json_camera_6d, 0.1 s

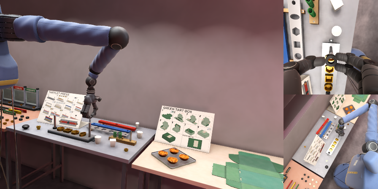R -376 166 1495, -7 98 17, -37 13 -92, 22, tips 0 -25 158, 15 20 160, -15 21 160. Base. Camera 1419, 7 -98 -17
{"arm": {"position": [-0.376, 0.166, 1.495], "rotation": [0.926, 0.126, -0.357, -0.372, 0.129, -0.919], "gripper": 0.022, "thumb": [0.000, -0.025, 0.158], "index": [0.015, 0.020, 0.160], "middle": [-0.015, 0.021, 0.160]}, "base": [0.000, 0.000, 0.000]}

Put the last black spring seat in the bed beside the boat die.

{"arm": {"position": [-0.376, 0.169, 1.495], "rotation": [0.926, 0.127, -0.356, -0.372, 0.135, -0.918], "gripper": 0.007, "thumb": [0.000, -0.022, 0.157], "index": [0.015, 0.017, 0.159], "middle": [-0.015, 0.018, 0.159]}, "base": [0.000, 0.000, 0.000]}
